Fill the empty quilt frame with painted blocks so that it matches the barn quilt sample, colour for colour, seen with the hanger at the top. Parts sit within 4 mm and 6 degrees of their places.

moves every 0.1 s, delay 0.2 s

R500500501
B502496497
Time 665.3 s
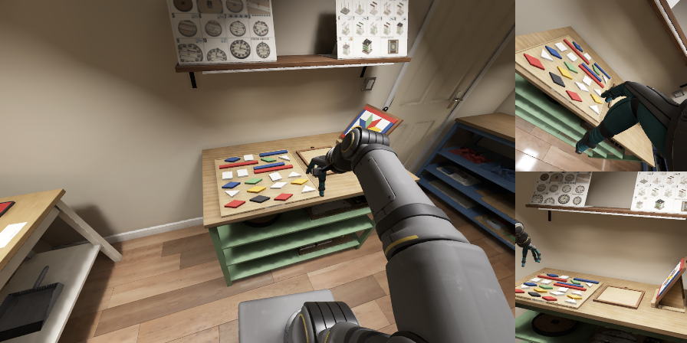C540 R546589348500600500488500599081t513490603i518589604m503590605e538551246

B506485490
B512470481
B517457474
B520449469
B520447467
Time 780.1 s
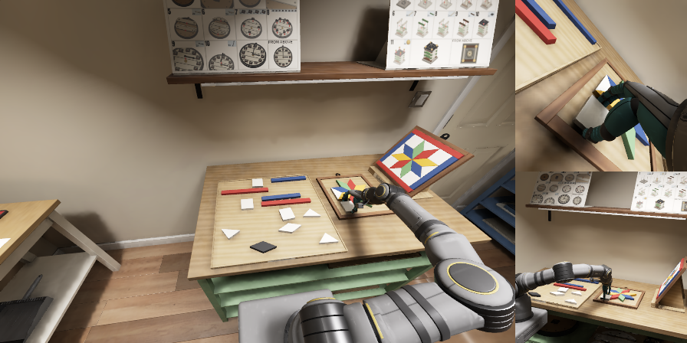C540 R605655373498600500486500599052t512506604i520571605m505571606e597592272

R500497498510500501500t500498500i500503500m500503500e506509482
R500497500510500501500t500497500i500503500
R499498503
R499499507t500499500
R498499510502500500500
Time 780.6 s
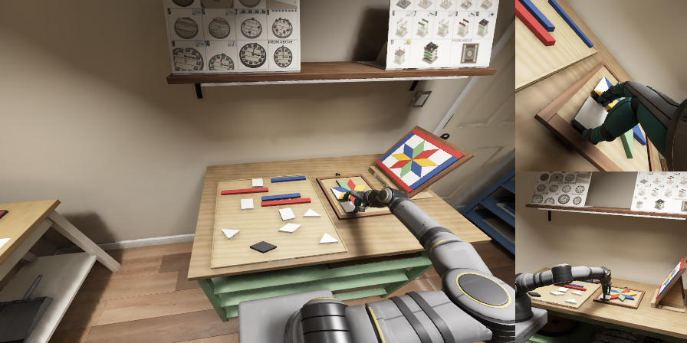C540 R605654372497600508486491599058t512504604i520575605m505575606e599594268

R498499512
R498500510
R499500508
R499499505
R500498502
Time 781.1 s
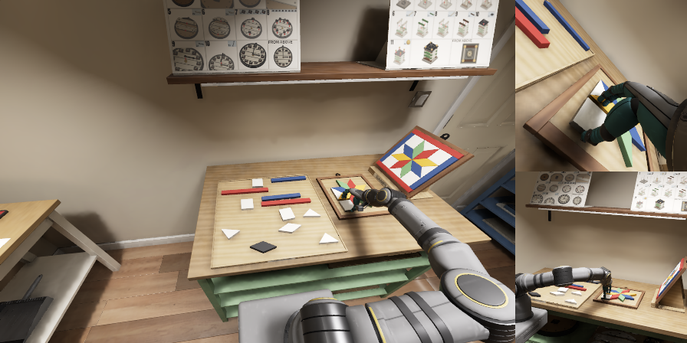C540 R605654376497599512487488598060t512503604i520575605m505575606e599595269

hold
hold
R500499500
hold
hold
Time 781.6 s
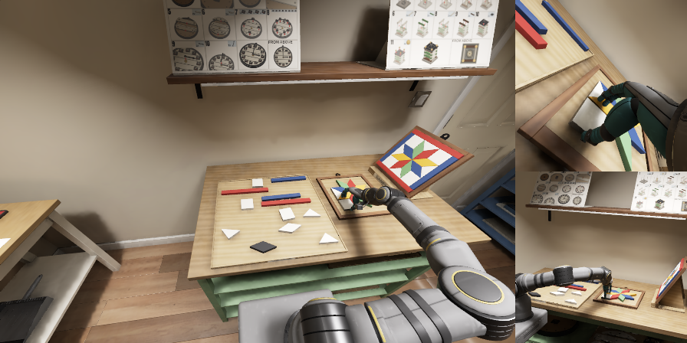C540 R605654377497599512487488598060t512503604i520575605m505575606e599595270

R499493500
R499486500
R499481500
R497481500t501504500i500497500m500497500
R494486499499500500500t501506500i500495500m500495500
R487492497498501500500
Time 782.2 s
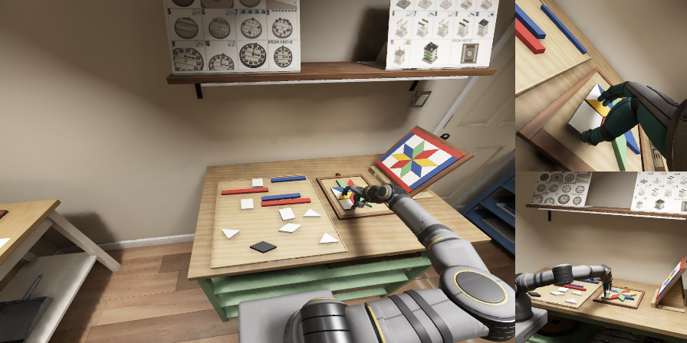C540 R605649377497599512487487598059t512504604i520575605m505575606e598593270

R474496494497502500500t500505500i500495500m500495500
R459498491496503499500t500503500i500499500m500499500
R446499487494503499500t500507500i500497500m500497499e479461497
R438500484493504499500t500501500i500499500m500499500e472456500
R434500482492504499500t500504500i500497500m500497500
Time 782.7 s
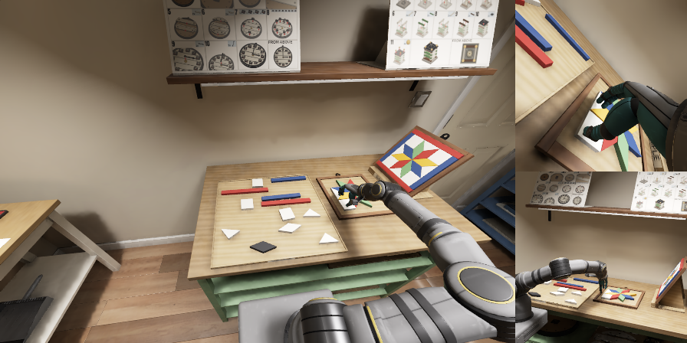C540 R594647374498600508489491599045t513511604i520569605m505569605e594584269

R433501481492504499500t500499500i500499500m500499500
R435504482492504499500
R441506483493504499500
R453507487494503499500
R467506490
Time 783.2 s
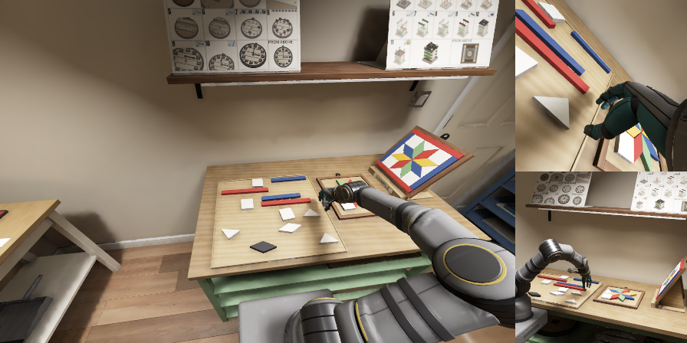C540 R571647367500600499494501600042t513512604i520567605m505567605e582569270

R481504494
hold
hold
hold
hold
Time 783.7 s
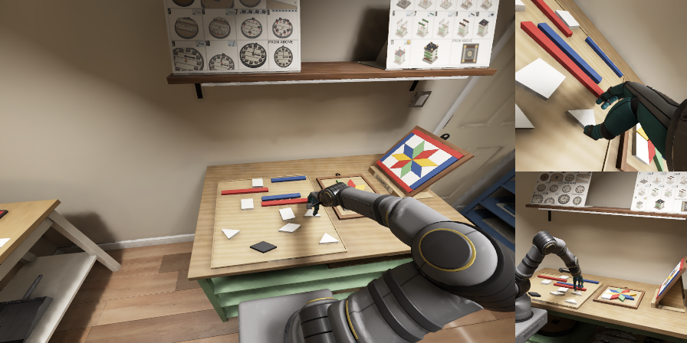C540 R560649364500600495496505600043t513512604i520567605m505567605e572562272

R500500501
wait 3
R501507501499501500500
R501514502
R501518502
R500518501t500502500i500497500m500497500
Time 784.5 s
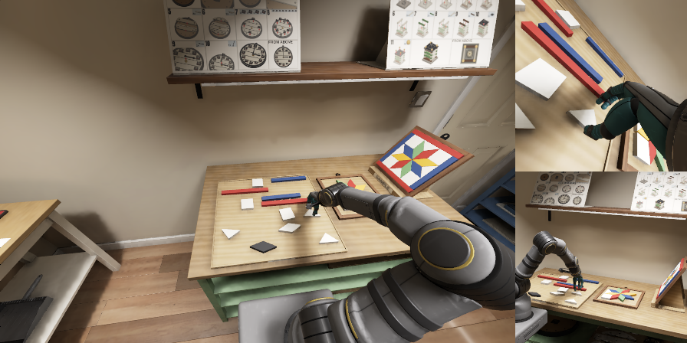C540 R560651364500600495497505600043t513512604i520567605m505567605e572562274

R500514500t500505500i500495500m500495500
R500510500i500495500
Rt500504500i500495500m500495500
Rt500504500i500496500
Ri500498500m500499500
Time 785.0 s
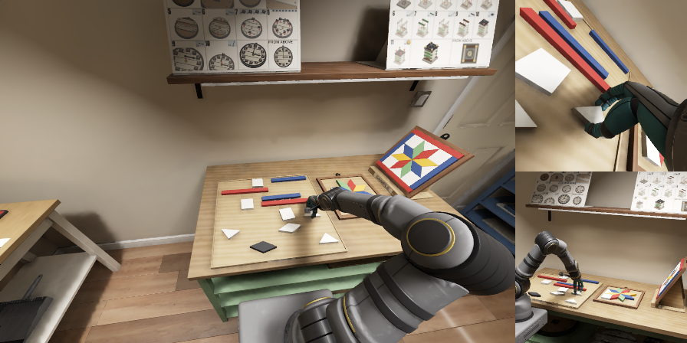C540 R560656364500600494497506600033t513516604i520562605m505562605e571562277

Rt500507499i500497499m500498499
Rt500509498i500496499m500497499
Rt500510498i499495499m500495499
hold
Ri499495499m500495499
R500499501
R500493501e504501495
R500486501
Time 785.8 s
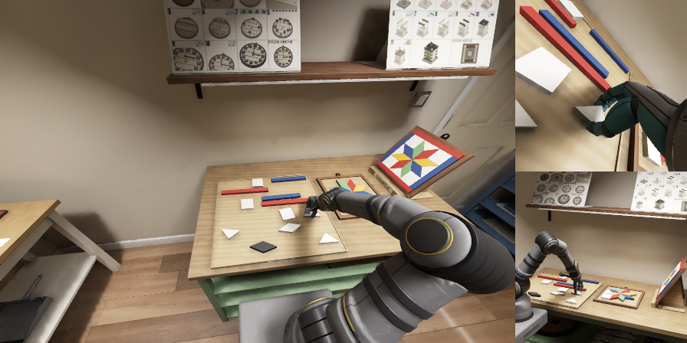C540 R560656364500600494497506600029t513519604i520560605m505560605e571562277

R502480500
R503478500
R507480501
R512484502
R527490504500499500500
